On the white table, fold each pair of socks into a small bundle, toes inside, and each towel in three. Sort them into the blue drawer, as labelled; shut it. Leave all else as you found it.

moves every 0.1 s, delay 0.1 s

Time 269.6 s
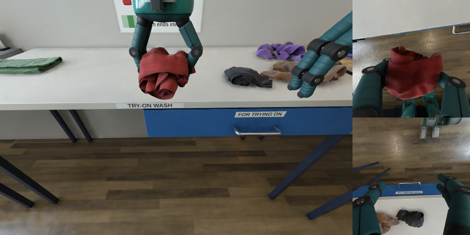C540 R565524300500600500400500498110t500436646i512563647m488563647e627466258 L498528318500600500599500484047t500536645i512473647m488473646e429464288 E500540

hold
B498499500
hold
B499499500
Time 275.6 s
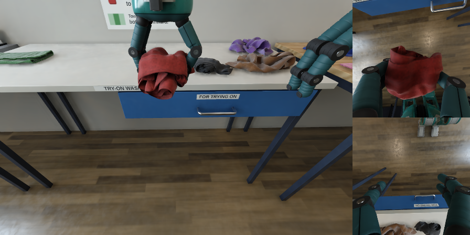C540 R563524302500600500400500495110t500436646i512563647m488563647e626466262 L496528318500600500599500487047t500536645i512473647m488473646e427464286 E498540

E445511
E462508
hold
hold
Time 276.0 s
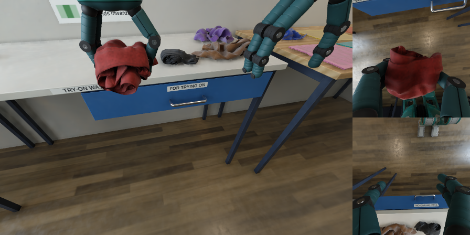C543 R547523313500600500403500475110t500436646i512563647m488563647e617465287 L478527315500600500600500507047t500536645i512473647m488473646e417463270 E486543

hold
hold
hold
hold
R498503503501503501500t500506500i500494500m500495500 L498500499
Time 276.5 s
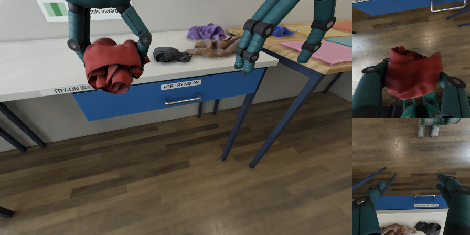C543 R546523314500600500404500474110t500436646i512563647m488563647e616465289 L477527315500600500600500509047t500536645i512473647m488473646e417463269 E486543

R496506505502506503500t500512500i500488500m500489500 L496500499
R494508506502508504500i500488500m500489500 L494500499
R494508507502508504500t500508499i500488500m500489500 L494500499
R494509507502508503500t500505499i500488500m500489500 L494500498
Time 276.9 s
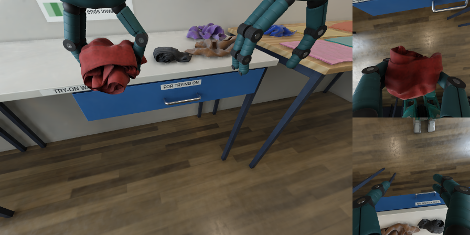C543 R544526316495600503401496484087t500447646i512550646m488552647e616467289 L474527314500600500600500509047t500536645i512473647m488473646e415463268 E486543

R494509507502508503500t500504500i500488500m500489500 L494500498
R493509507502509504500t500505500i500488500m500488500 L494500498
R492510508503510505500t500507500i500488500m500488500 L494500498
R492511508503510505500t500509500i500488500m500488500 L493500498
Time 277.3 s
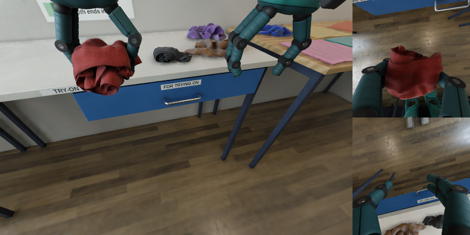C543 R541530320490599507400491497067t500453646i512537647m488538647e615470289 L472527313500600500600500509047t500536645i512473647m488473646e412462267 E486543

R492511509503511505500t500509500i500489500m500488500 L492500498
R492511510503512505500t500511500i500495500m500495500 L492500498
R491512510503512506500t500512500i500496500m500494500 L492500498
R490513510503512506500t500512500m500497500 L491500498
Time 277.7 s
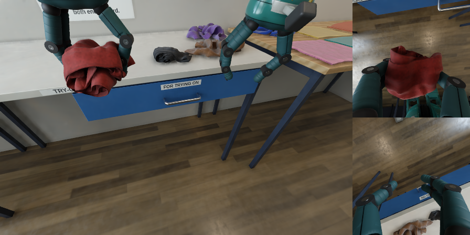C543 R537535324484598513402483513046t500465646i512528647m488529647e615474289 L468527312500600500600500509047t500536645i512473647m488473646e410462265 E486543

R490514511504513506500t500505499i500494499m500493499 L490500498
R489514512504514506500t500503500i500499500m500499500 L490500498
R489515511504515506500t500506499i500496499m500496499 L490500497
R489515512504515507500t500502500i500502500m500502500 L490500497
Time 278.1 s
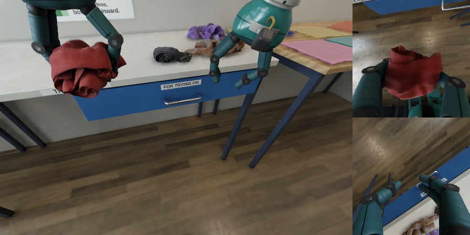C543 R532542329480595523409473532035t500472645i512524646m488525646e613480289 L464527311500600500600500509047t500536645i512473647m488473646e406462263 E486543

R489515512504514507500 L490500497500501500500
R489515513504515507500 L490500497
R488516512504515507500 L490500498
R488515512504515506500 L489500498
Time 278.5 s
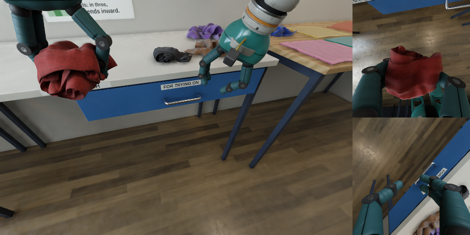C543 R527548335476591533422462549035t500473645i512526646m488526646e610488289 L460527310500600500600500508047t500536645i512473647m488473646e403462261 E486543

R489515512504514506500 L490499497
R489514511504514506500 L490499497
R490514511504514506500 L490500498
R490513511504513506500 L491500498
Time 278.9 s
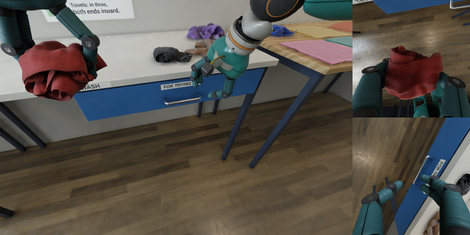C543 R522555340476587543437452562036t500473645i512526646m488526646e605496289 L455527309500600500600500508047t500536645i512473647m488473646e400462258 E486543

R490514510504513506500 L491500498
R490512509503512505500 L492500497
R491512509503511505500 L493501497
R492511509503510505500e489512499 L493500498
